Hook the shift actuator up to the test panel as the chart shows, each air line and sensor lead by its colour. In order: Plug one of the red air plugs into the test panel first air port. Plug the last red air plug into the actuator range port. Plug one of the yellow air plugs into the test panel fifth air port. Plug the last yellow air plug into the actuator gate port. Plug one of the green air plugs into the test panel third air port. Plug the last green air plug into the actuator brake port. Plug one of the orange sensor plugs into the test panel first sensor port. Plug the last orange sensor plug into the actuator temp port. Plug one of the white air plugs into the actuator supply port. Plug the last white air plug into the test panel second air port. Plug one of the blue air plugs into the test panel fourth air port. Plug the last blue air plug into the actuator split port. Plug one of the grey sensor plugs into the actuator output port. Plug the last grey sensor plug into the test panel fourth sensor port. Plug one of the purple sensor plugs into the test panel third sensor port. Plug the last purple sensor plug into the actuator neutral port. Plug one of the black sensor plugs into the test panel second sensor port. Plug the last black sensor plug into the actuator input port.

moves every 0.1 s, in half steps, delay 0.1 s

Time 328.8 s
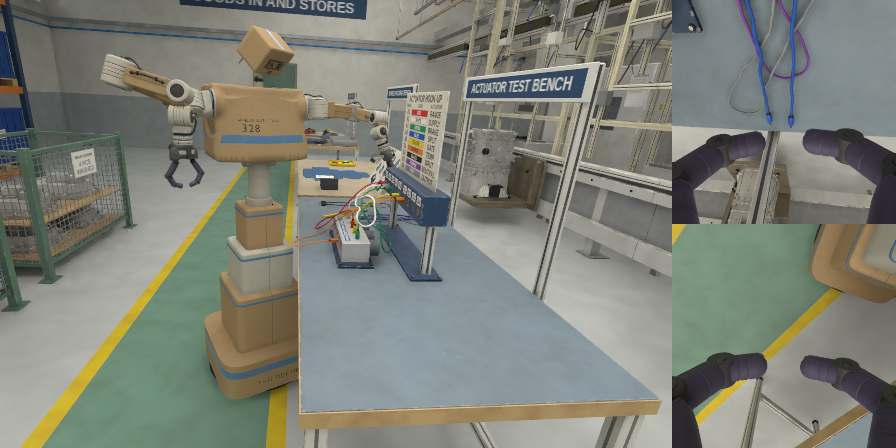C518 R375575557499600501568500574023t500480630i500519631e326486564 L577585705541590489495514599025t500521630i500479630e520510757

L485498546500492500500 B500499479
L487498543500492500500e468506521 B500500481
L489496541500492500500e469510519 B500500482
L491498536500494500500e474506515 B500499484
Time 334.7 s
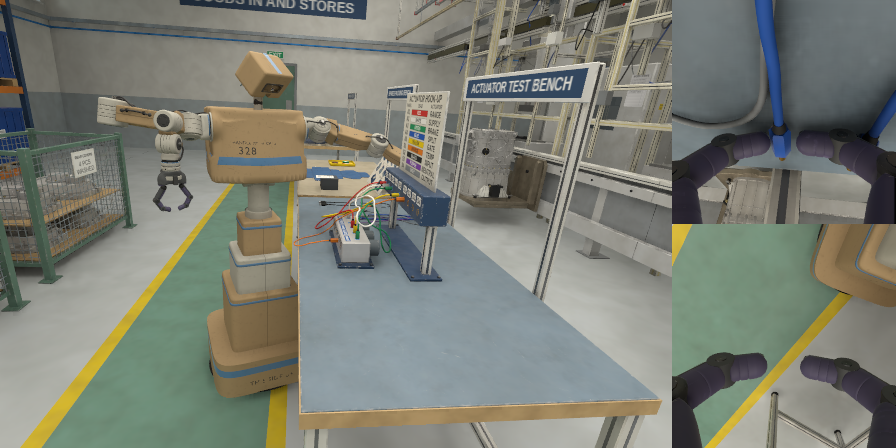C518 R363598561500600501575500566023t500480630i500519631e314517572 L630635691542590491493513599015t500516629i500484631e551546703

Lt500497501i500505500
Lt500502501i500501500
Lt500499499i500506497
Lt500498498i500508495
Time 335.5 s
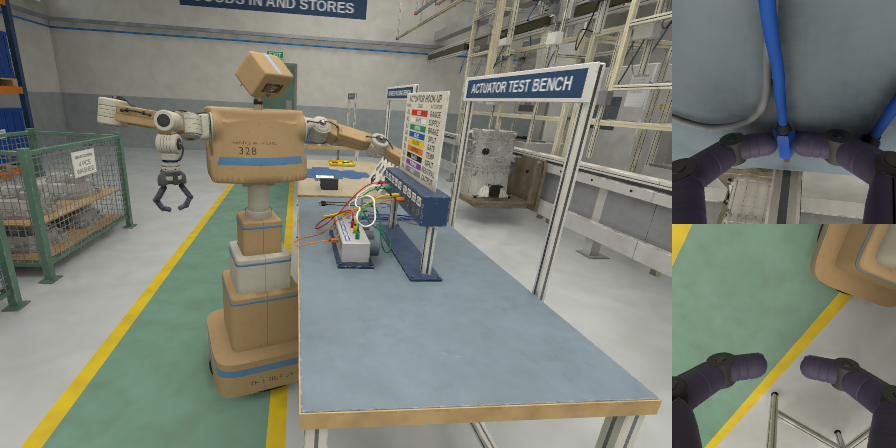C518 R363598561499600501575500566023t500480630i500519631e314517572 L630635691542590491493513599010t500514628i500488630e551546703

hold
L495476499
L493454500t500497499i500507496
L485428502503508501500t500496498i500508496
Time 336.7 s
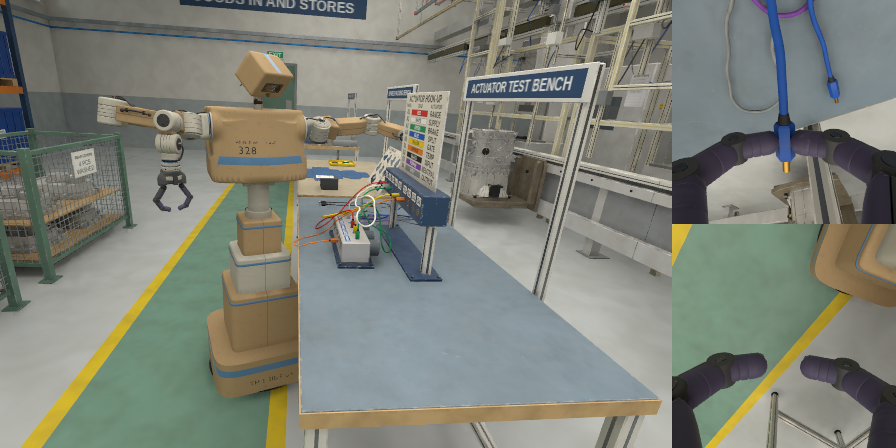C518 R363598562499600501575500566023t500480630i500519631e314517572 L611604692533594490530499595007t500513630i500489630e544523726

Lt500493497i500511495
Lt500495497i500508496
L497494502
R497490502e502490499 L497486502i500509495e501486497
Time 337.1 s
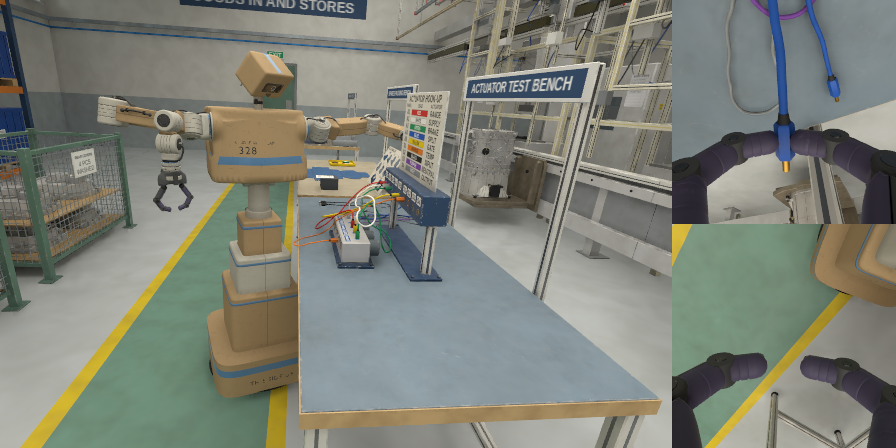C518 R363598561499600501575500566023t500480630i500519631e314517572 L612604692532594490530500595007t500513630i500489631e544523726

R498474501e502474499 L496472500e501466497
R498458501e503460501 L496458500e501448495
R498448501e501456502 L498444501e500444496
R497452502e501460502 L497450502e501454497
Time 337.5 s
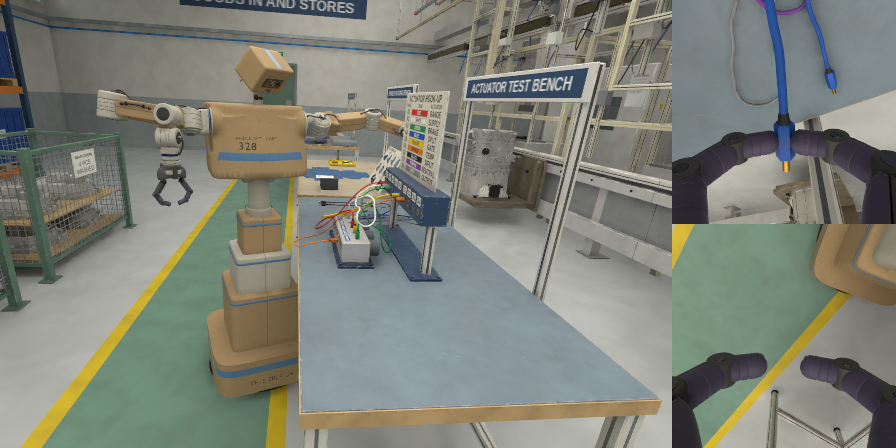C518 R363591562500600501575500566023t500480630i500519631e313512572 L611598692532594490530500595007t500513630i500489631e544517725

R498458501e502462499 L497456499e501458497
R498462501e502462499 L497460499e502458496
R497460499e502460499 L498458501e501456497
R496458500e502460499 L497456502e501452497
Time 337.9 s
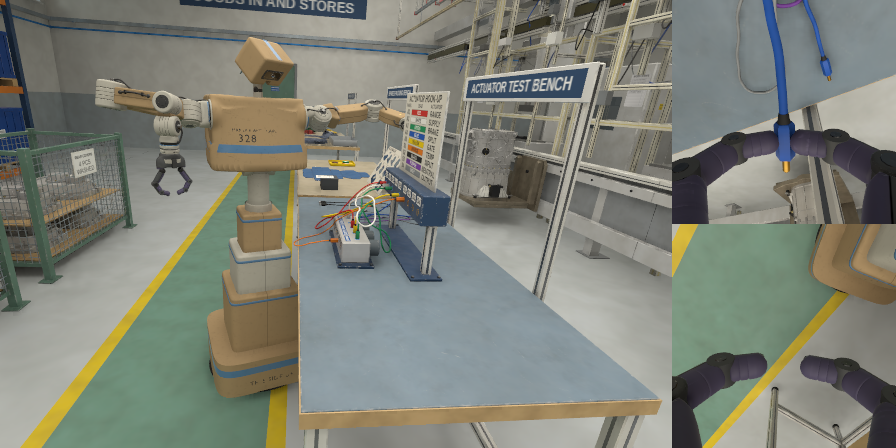C518 R363581561499600501575500566023t500480630i500519631e313501573 L612588691532594490530500595007t500513630i500489631e544504725

R497458502e502458499 L497456502e501450495
R497468502e503462498 L497466502e503454494
R498484501e503478498 L497482502e505470493
Le502492496
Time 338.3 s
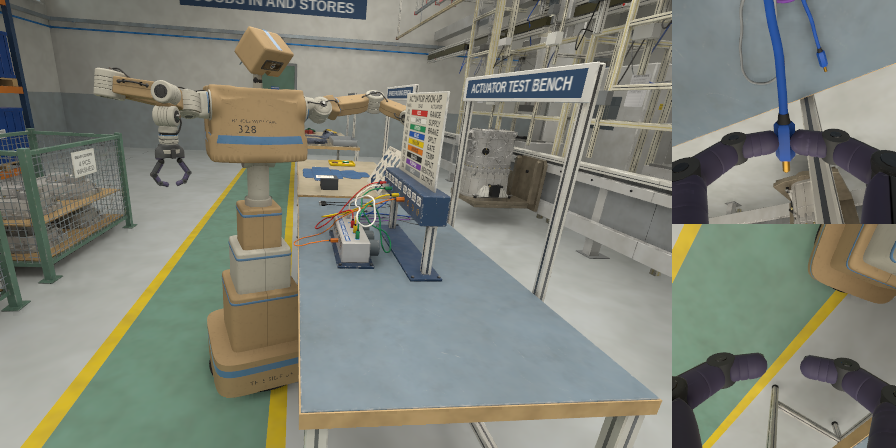C518 R363575562499600501575500566023t500480630i500519631e313495573 L611581692532594490530500595007t500513630i500489631e544496724

hold
hold
hold
hold
B503498503
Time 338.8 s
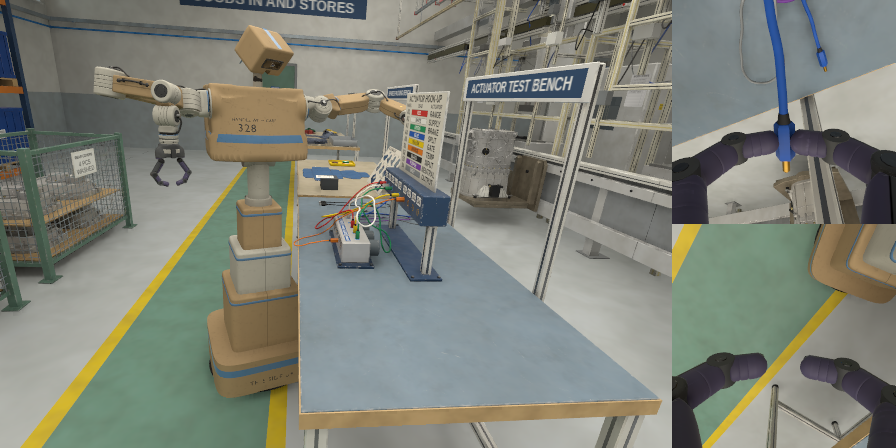C518 R363575562499600501575500566023t500480630i500519631e314494572 L611581692532594490530500595007t500513630i500489631e544495724

B508495508
B514491514
B519486520
B525482526
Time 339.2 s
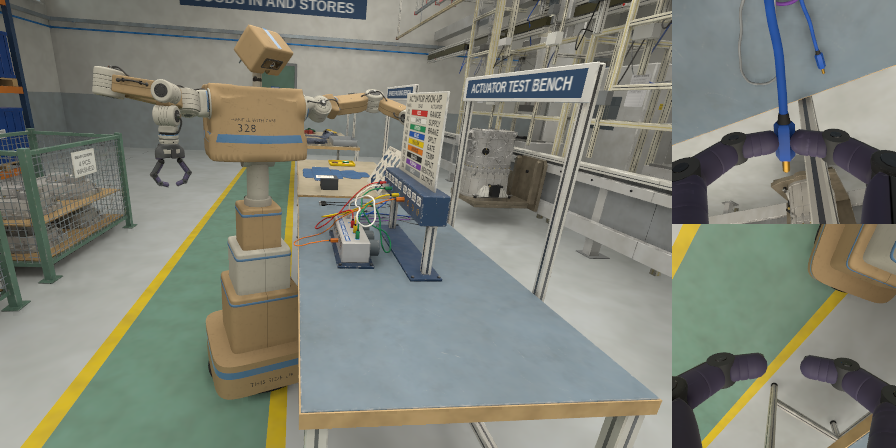C518 R365575557499600500574500568023t500480630i500519631e315494566 L610581693533594490528500596007t500513630i500489631e542495723

B531479531
B536476536
B541474541
B545471545
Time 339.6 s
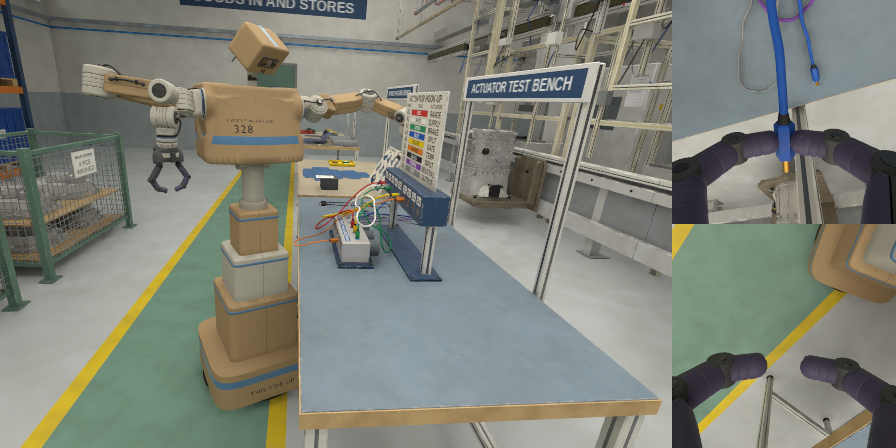C518 R372575538499600501567500574023t500480630i500519631e322494543 L605581695533594493519500598007t500513630i500489631e534495719

B547470547
B550468551
B550468551
B551467551
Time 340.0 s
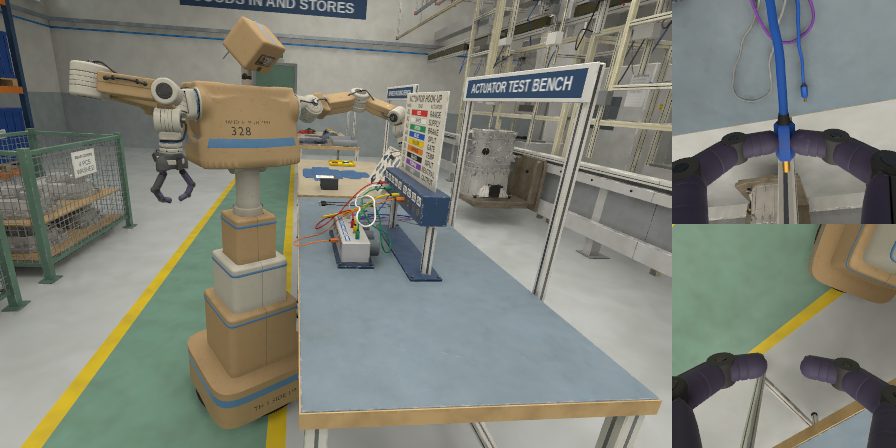C518 R390575506499600501555500584023t500480630i500519631e343494499 L595581698534594499504500600007t500513630i500489631e520495710

B552466552
B551467551
B549469549
B546471546
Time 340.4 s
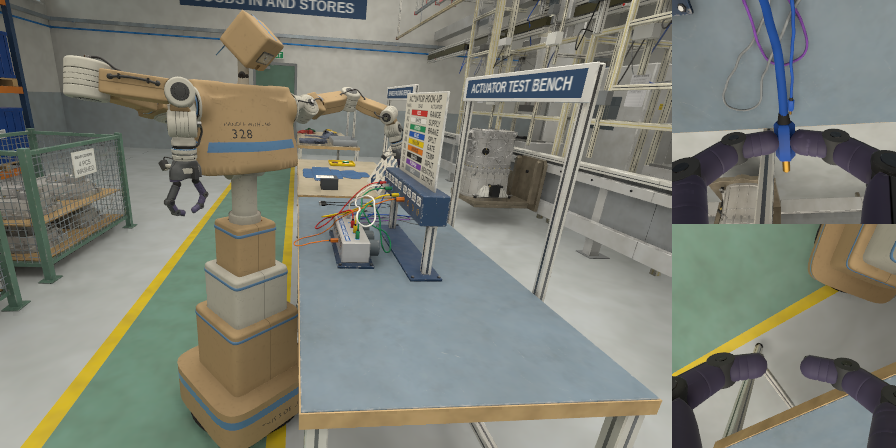C518 R409575481499600500543500590023t500480630i500519631e360494472 L586581699534594503490500600007t500513630i500489631e512495702

B543472543
B539474540
B534477534
B529480530
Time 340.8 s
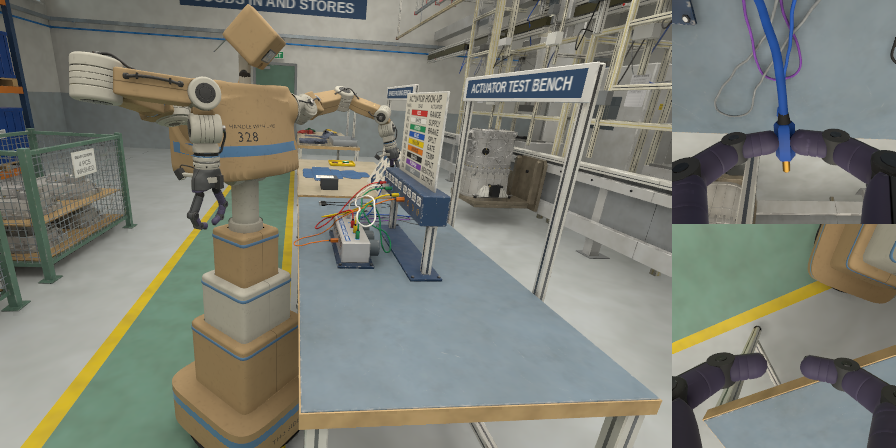C518 R430575461499600500531500595023t500480630i500519631e382494445 L578581699533594508477500597007t500513630i500489631e503495693

B524484524
B518489518
B512492512
B505496505
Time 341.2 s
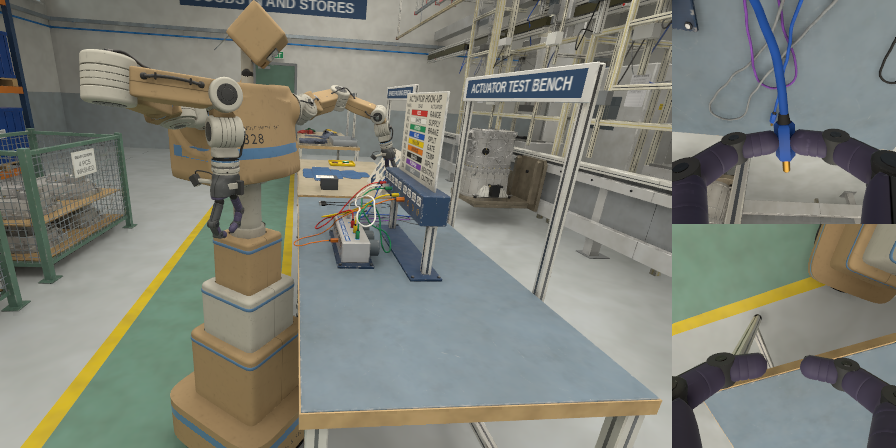C518 R444575449499600500523500597023t500480630i500519631e398494430 L573581699532594510470500595007t500513630i500489631e499495687

hold
hold
hold
hold
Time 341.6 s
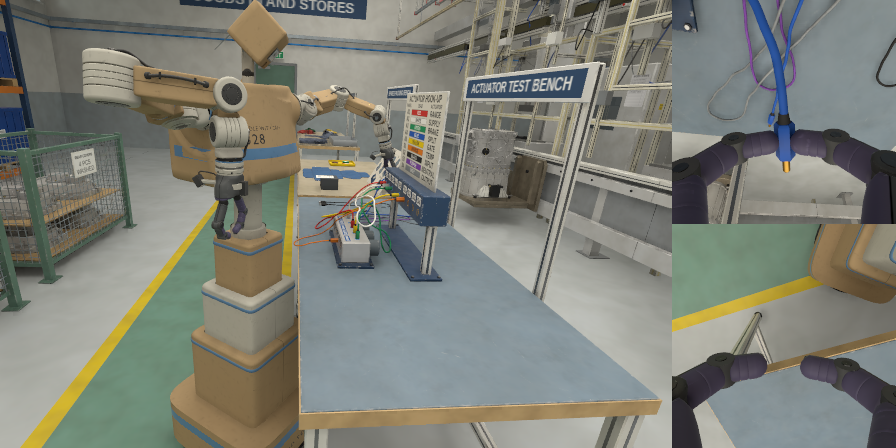C518 R445575449499600500523500597023t500480630i500519631e399494429 L572581699532594510469500595007t500513630i500489631e499495686

hold
hold
hold
hold
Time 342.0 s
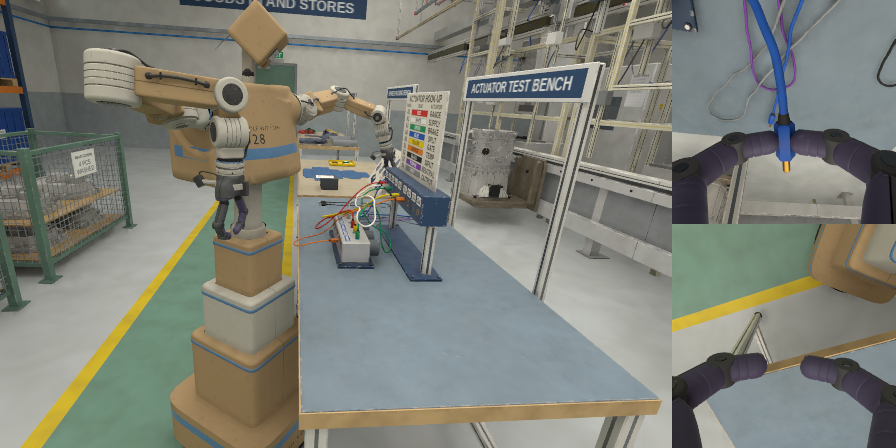C518 R445575449499600500523500597023t500480630i500519631e399494429 L573581699532594510469500595007t500513630i500489631e499495686

hold
L467476487
L436456472
L416440458500502502500t500494497
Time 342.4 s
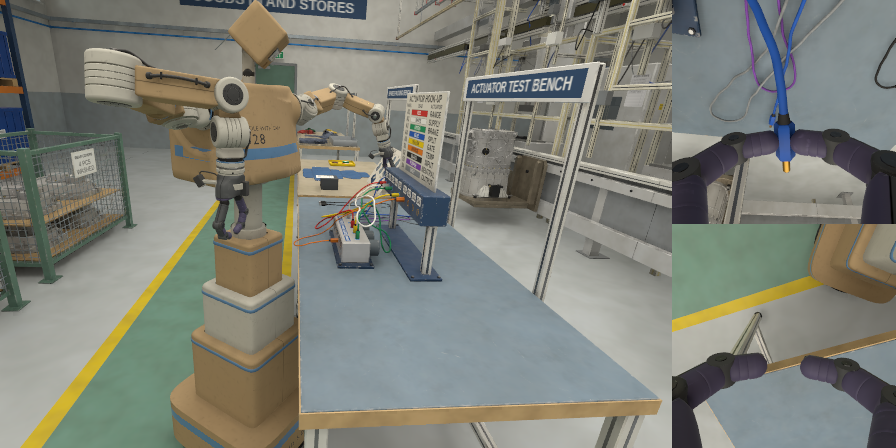C518 R446575449499600500523500597023t500480630i500519631e399494429 L569579697533594511469500595007t500513630i500489631e497493687

L411434445497504506500t500493496i500511494
L422436428497506512500t500492495i500513493
L440444410496508518500t500491494i500515491
L464462392496512522500t500490493i500516490
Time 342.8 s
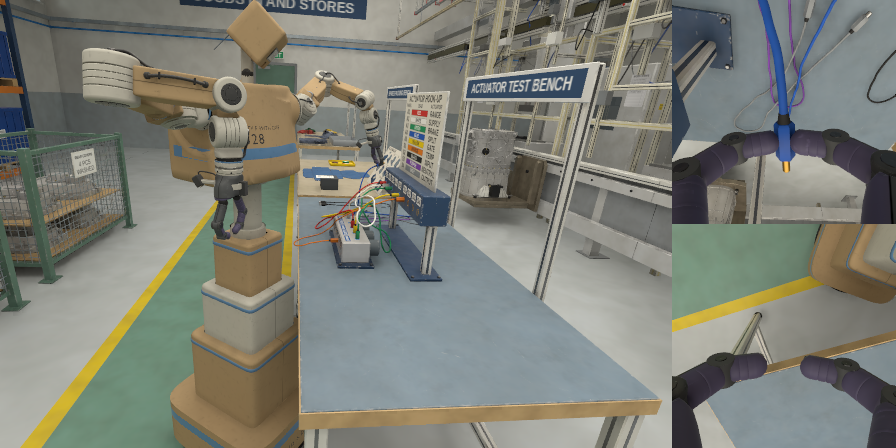C518 R445575449499600500523500597023t500480630i500519631e399494429 L551565681527596509473499596007t500513630i500489631e483479687

L481478384496512522500t500488492i500518488e556490477
L492492379496512522500e573486467
L494500377494512520500t500489493e583484454
L496504373494510518500e585488448
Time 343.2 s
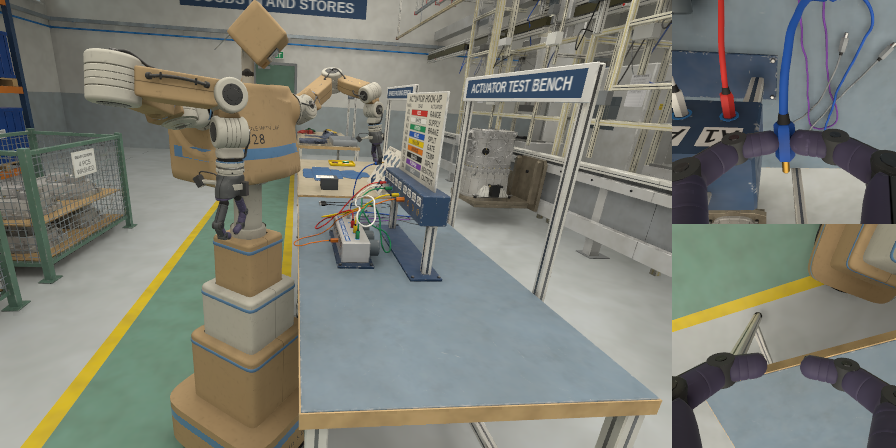C518 R445575449499600500523500597023t500480630i500519631e399494429 L549562659515599505481497598007t500512630i500489631e492477683

L498504375495508514500e580486439
L500506373495508512500e578478425
L498506375495508510500
L498512375495506508500
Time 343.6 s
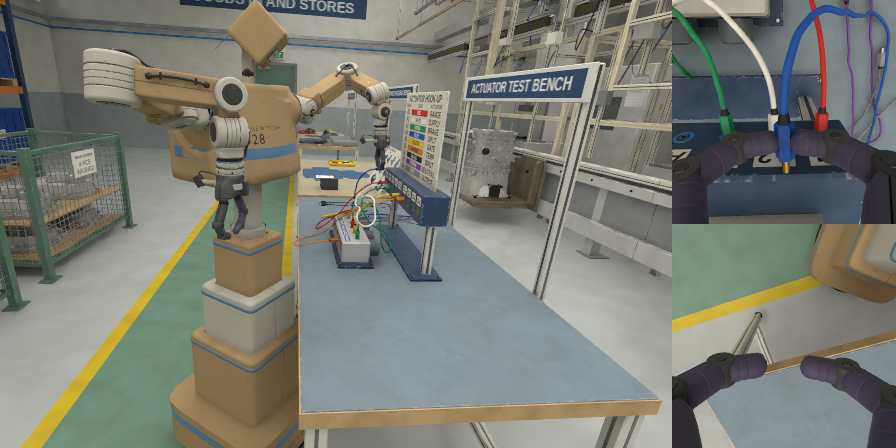C518 R445575449499600500523500597023t500480630i500519631e399494429 L549564630505600503488498599007t500512630i500489631e513471665

L498522377495504508500
L501544406495504506500e558516423
L506562438494502503500e549534446
L513562467e538534461
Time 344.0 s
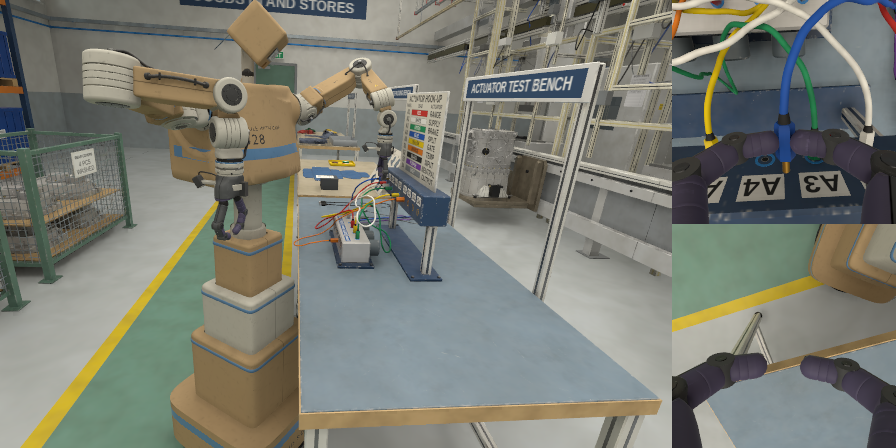C518 R445575448499600500523500597023t500480630i500519631e399494429 L549572611501600502490498600007t500512630i500489631e522470650

L520550484e529530469
L515530493498502500500e518520482
Le507510495
Lt500490494i500515491
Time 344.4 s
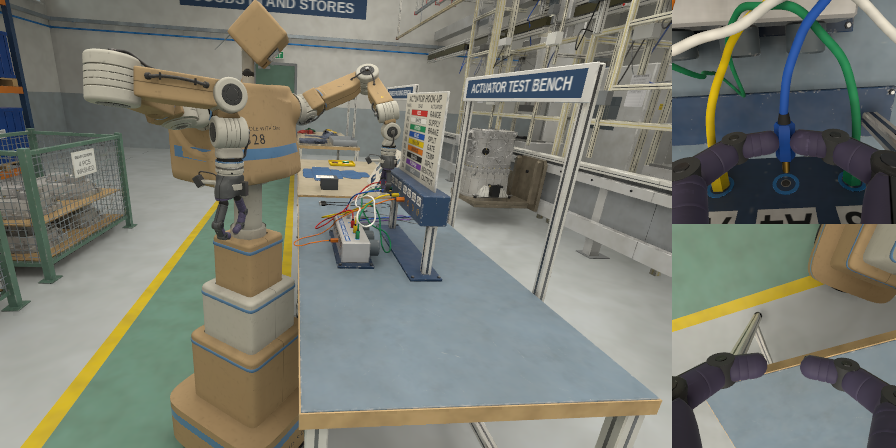C518 R445575449499600500523500597023t500480630i500519631e398494429 L553581607500600501491499600007t500512630i500489631e529476644

Lt500493496i500510494
Lt500495497i500508496
hold
hold
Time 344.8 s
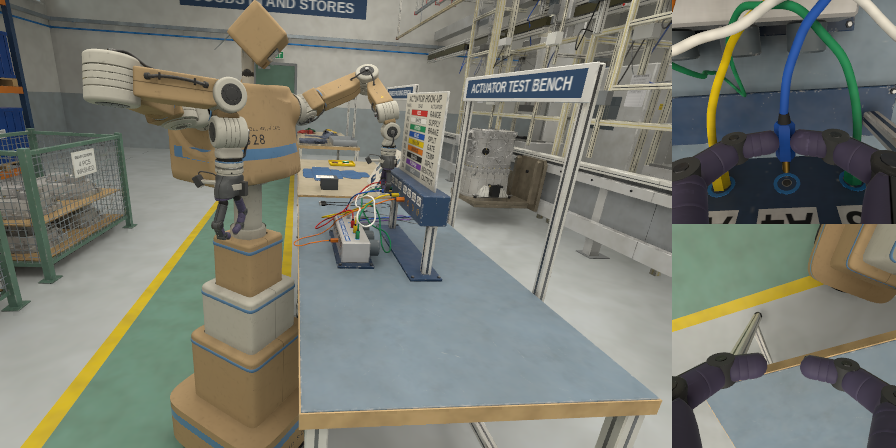C518 R445575449499600500523500597023t500480630i500519631e398494429 L553581607501600500491500600007t500513630i500489631e528476644

L500496502500498500500
hold
hold
hold
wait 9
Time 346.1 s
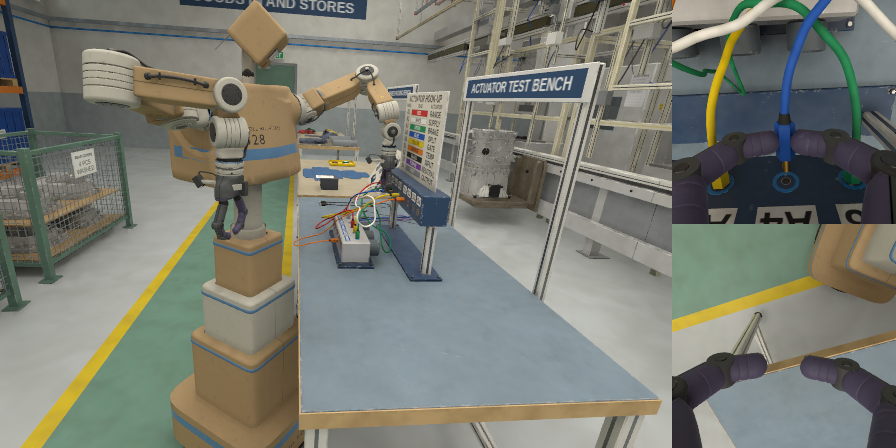C518 R445575449499600500523500597023t500480630i500519631e398494429 L553581607501600500490500600007t500513630i500489631e528476644

hold
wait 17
L506498501
L512498501500498502500
L512498501
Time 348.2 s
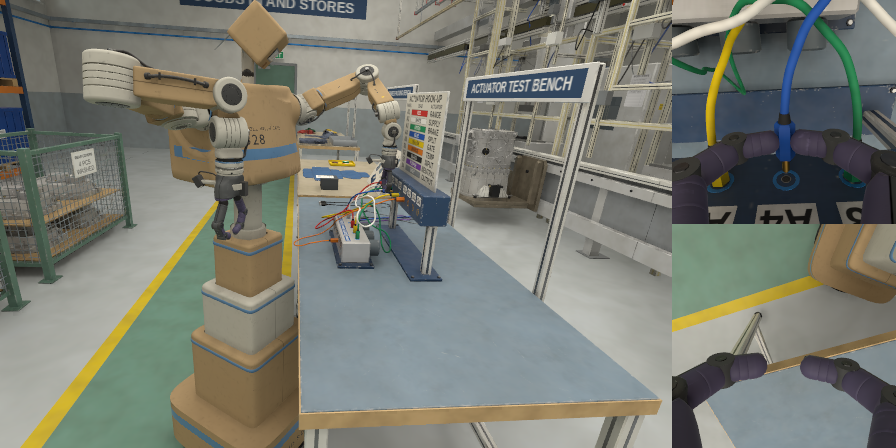C518 R445575449499600500523500597023t500480630i500519631e398494429 L554581607500600500490500599007t500513630i500489631e529476643

L510498501
L510496501
L508496503
hold
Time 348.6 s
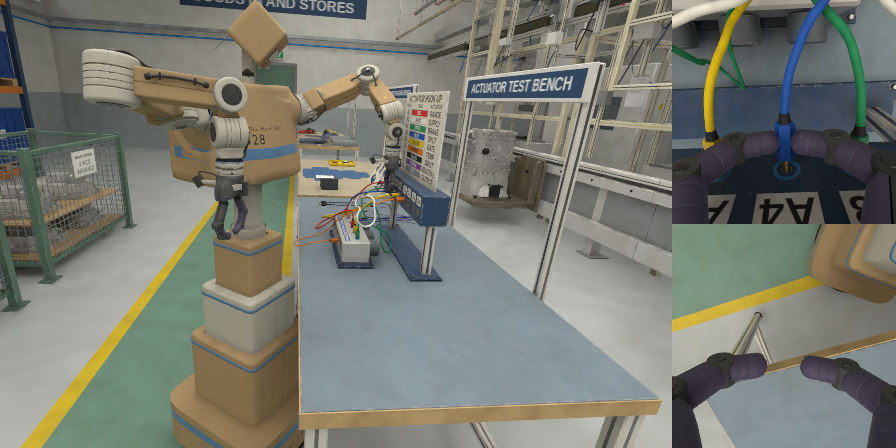C518 R445575449499600500523500597023t500480630i500519631e398494429 L556581607499600500489500599007t500513630i500489631e529476642

Lt500493495
Li500510494
Lt500491494i500512493
L502498500t500489492i500516490
L506498501t500486490i500521486
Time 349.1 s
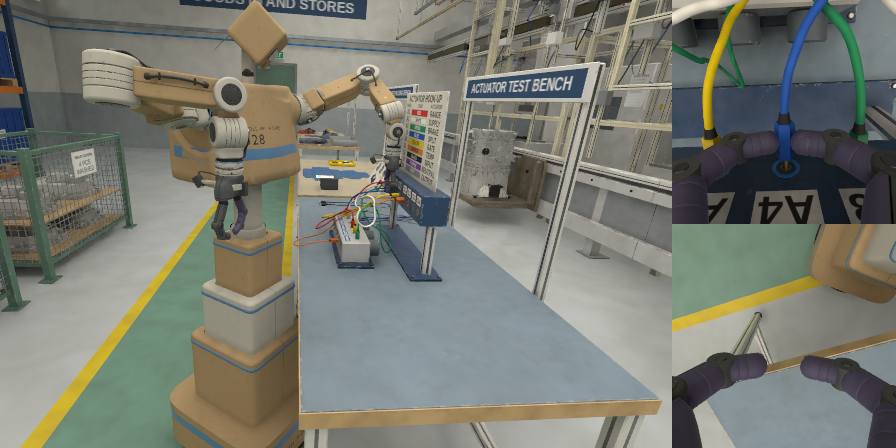C518 R445575448499600500523500597023t500480630i500519631e399494429 L557581607500600500489500599007t500513630i500489631e529477642

L510496501t500485489i500522485
L514496503
L514498503
L516498504
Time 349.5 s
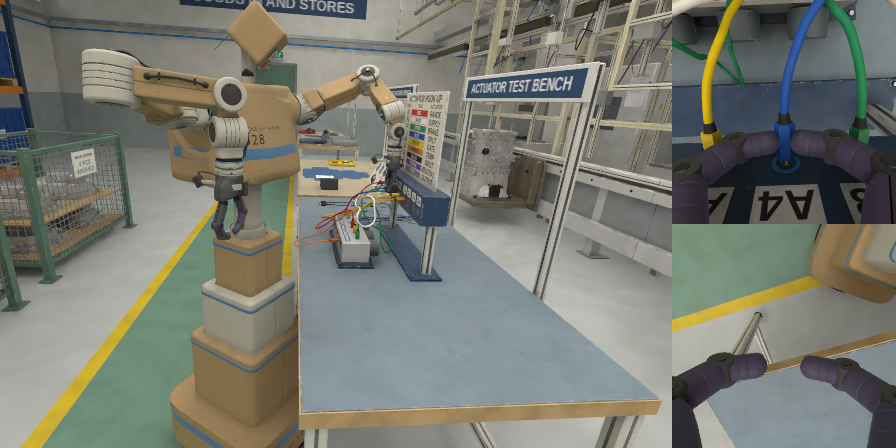C518 R445575448499600500523500597023t500480630i500519631e399494429 L558581608499600500489500599007t500512630i500489631e530477642

L518498504
hold
hold
hold
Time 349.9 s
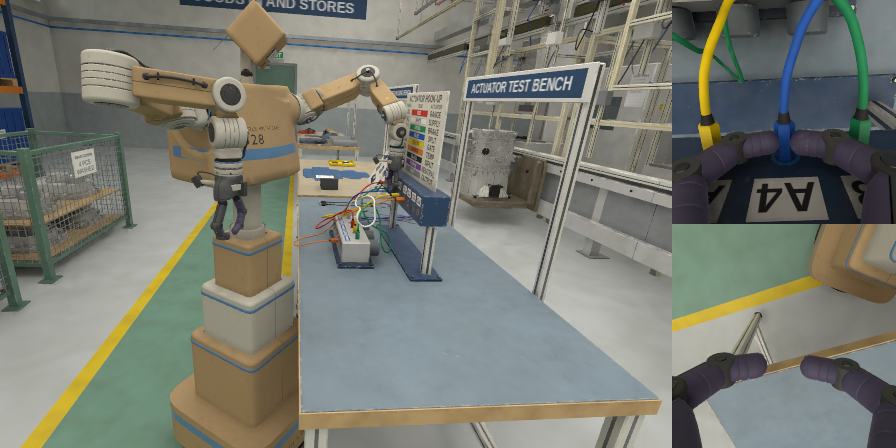C518 R445575448499600500523500597023t500480630i500519631e399494429 L559581608499600500489500599007t500512630i500489631e530477641

hold
hold
hold
L502496500
L496496500
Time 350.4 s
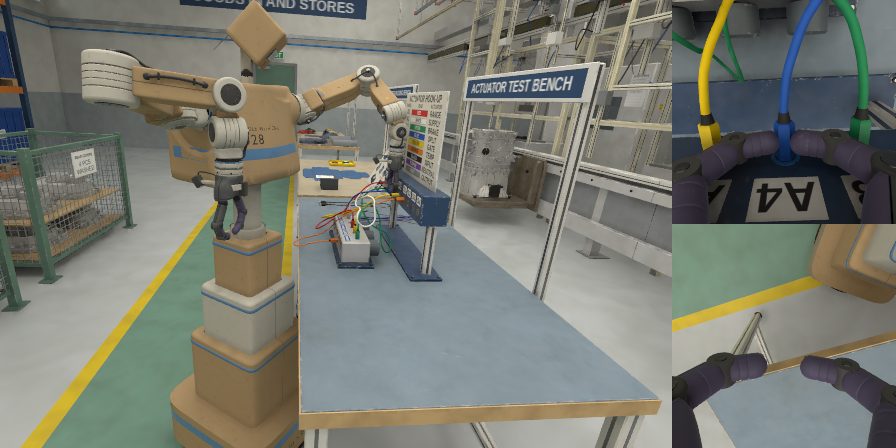C518 R445575448499600500523500597023t500480630i500519631e399494429 L559581608500600500489499599007t500512630i500489631e530477641

L494496499
hold
hold
hold
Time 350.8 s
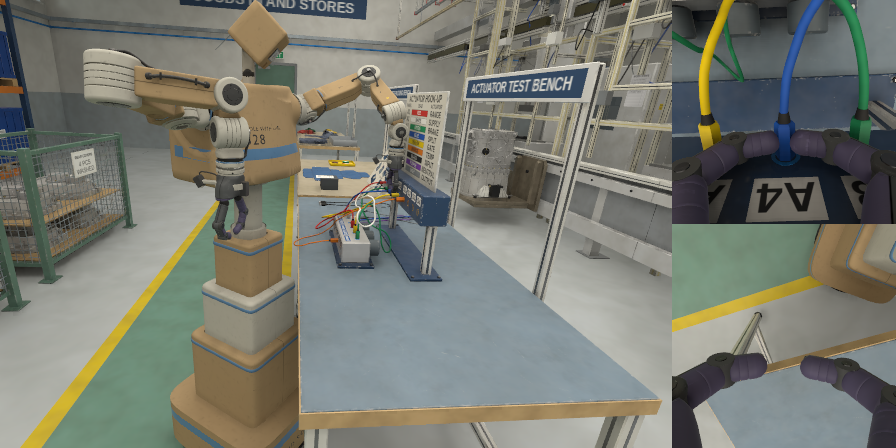C518 R445575449499600500523500597023t500480630i500519631e399494429 L559581608500600500489500599007t500512630i500489631e530477642

L494498499
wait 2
Lt500492495i500512493
Lt500501500i500501500
Lt500502500i500498500
L494498501t500504500i500496500
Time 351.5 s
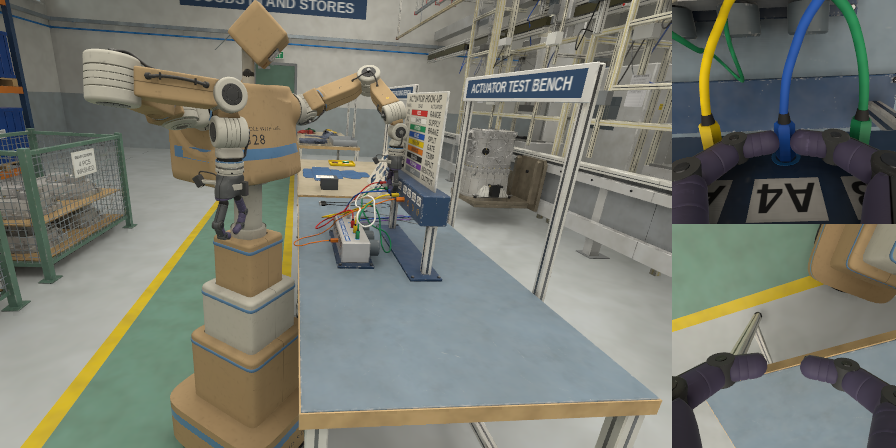C518 R445575449499600500523500597023t500480630i500519631e398494429 L559581608500600500489500599007t500513630i500489631e530477642

Lt500508501i500491500
Lt500507500
Lt500503500i500495500
hold
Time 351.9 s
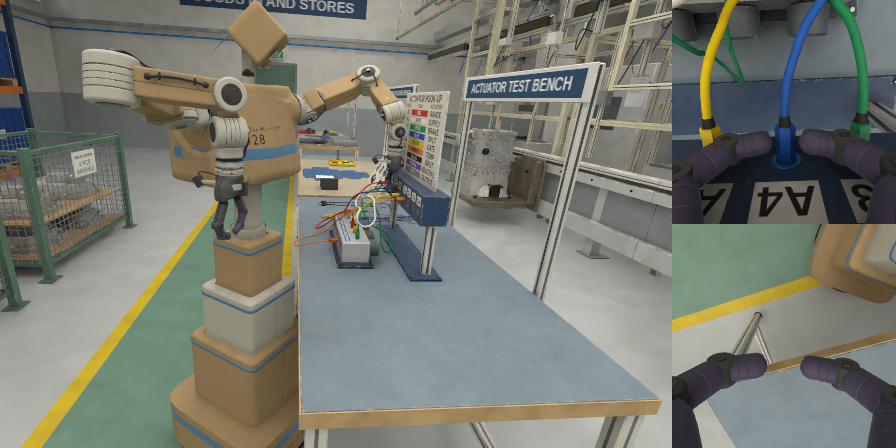C518 R445575448499600500523500597023t500480630i500519631e398494429 L559581608500600500489500599023t500521630i500482631e530477642

hold
Lt500499500
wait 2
L492458499t500501500i500499499
L485422505
L471416533
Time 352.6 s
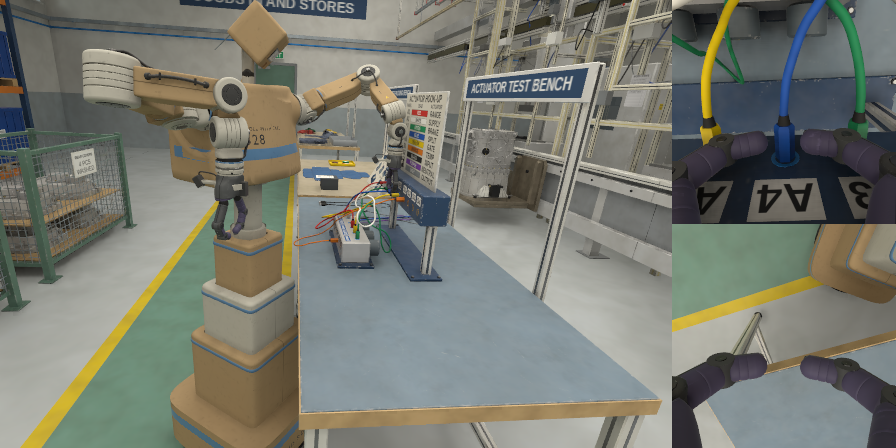C518 R445575449499600500523500597023t500480630i500519631e398494429 L558575607500600500489500599023t500520630i500481631e527473644

L457430568500498500500i500499500
L458454600
L464476619
L468492627504492502500
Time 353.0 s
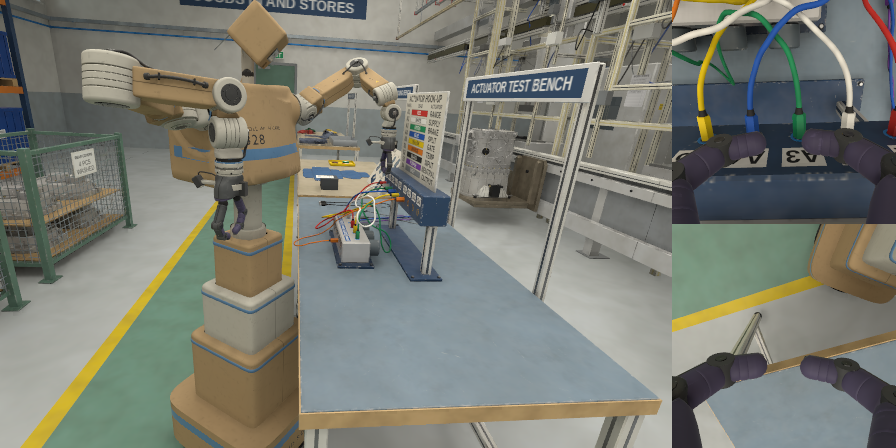C518 R445575449499600500523500597023t500480630i500519631e398494429 L551563623501600499489501599025t500521630i500480630e514471663

L468498627508482503500e443516569
L468502624510472501500e444492543
L470506628512466499500e443484533
L473512630513460495500e447494529
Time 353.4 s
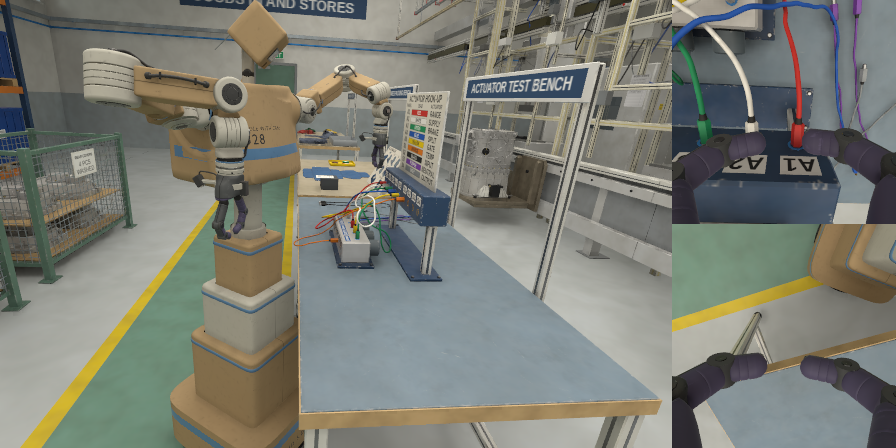C518 R445575449499600500523500597023t500480630i500519631e399494429 L545564649500600503474497597025t500521630i500480630e501472676

L480522627513458493500
L493538620513456491500
L505556611513454489500
L514572604513452487500
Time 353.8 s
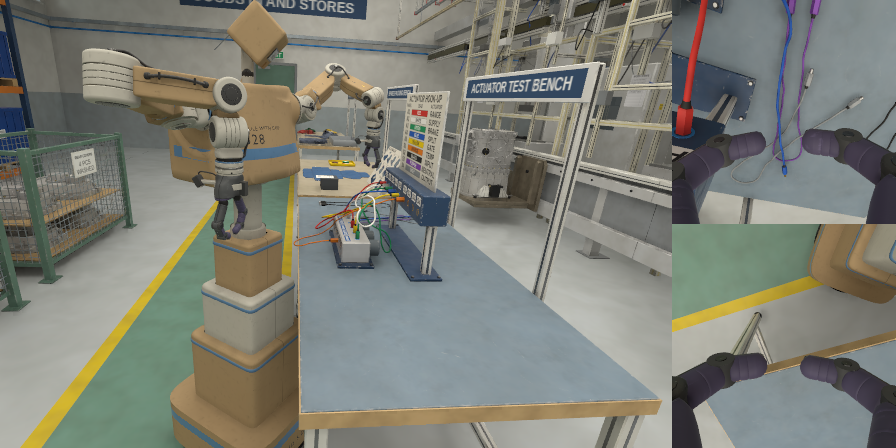C518 R445575449499600500523500597023t500480630i500519631e399494429 L543569672502600509450493586025t500521630i500480630e495474680

L521580594513454485500
L528584589512456481500
L530584585512460479500
L530584581512466479500
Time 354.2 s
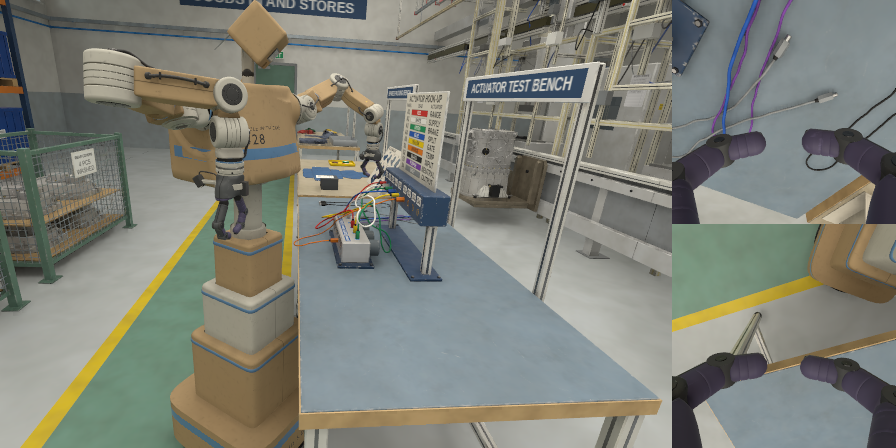C518 R445575449499600500523500597023t500480630i500519631e399494429 L549588695508598519421495562025t500521630i500480630e499488684

L529580571512472481500
L518548542507484487500
L504516516505494492500
hold
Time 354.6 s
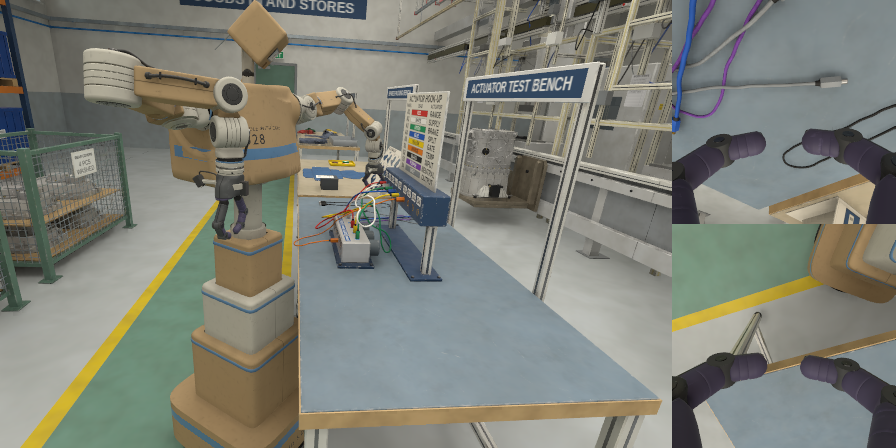C518 R445575449499600500523500597023t500480630i500519631e399494429 L554601706514596526412500548025t500521630i500480630e503497685

hold
hold
hold
B499501498
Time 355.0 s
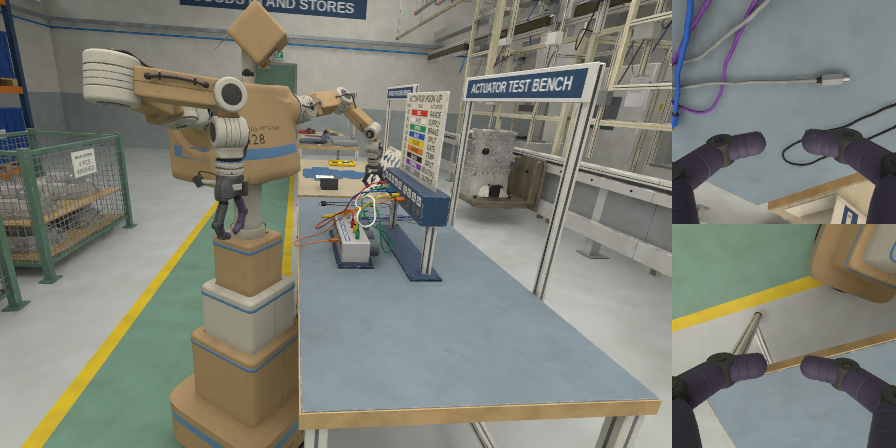C518 R445575449499600500523500597023t500480630i500519631e399494429 L554602707515595527412500548025t500521630i500480630e503497685

B494505493
B487510486
B481515478
B474521470
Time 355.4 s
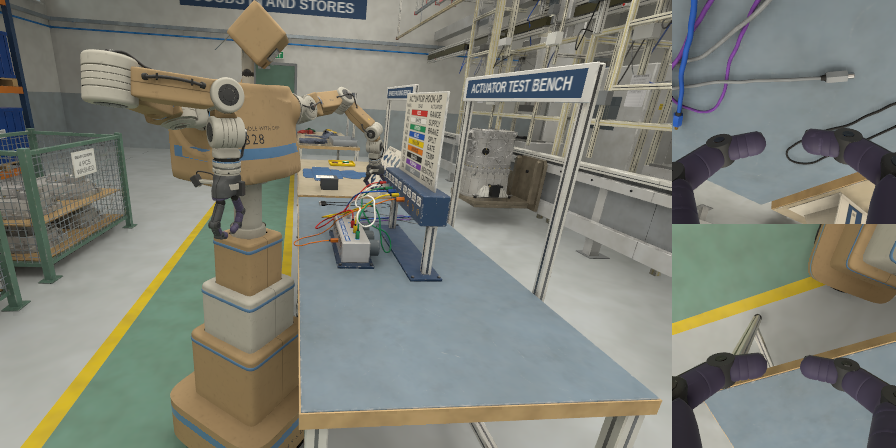C518 R442575451499600501525500597023t500480630i500519631e395494433 L556601706515595527413500550025t500521630i500480630e504497686

B469525463
B465529458
B460533453
B456537448
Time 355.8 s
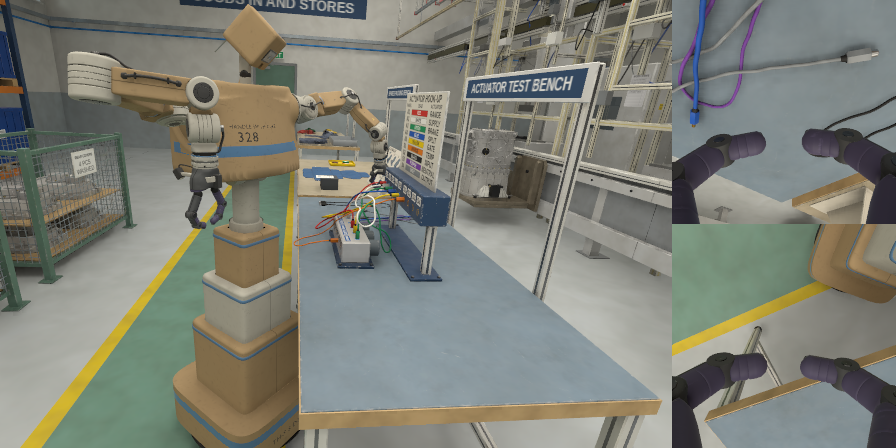C518 R422575468499600500537500593023t500480630i500519631e370494459 L566601708519595525420500560025t500521630i500480630e513497695

L498498502 B454539445
B454539445
B454539445
B454539445
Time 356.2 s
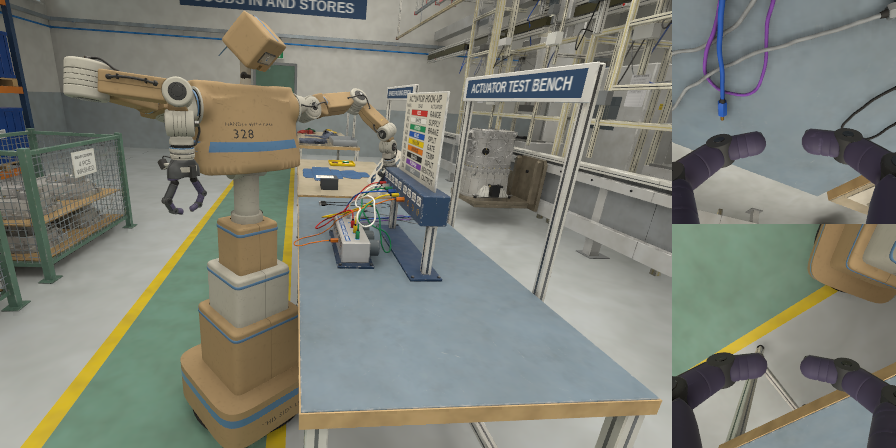C518 R399575494499600500551500586023t500480630i500519631e346494495 L579602708522595521430500572025t500521630i500480630e526497703

B457537448
B459535451
B463531456
B466527460
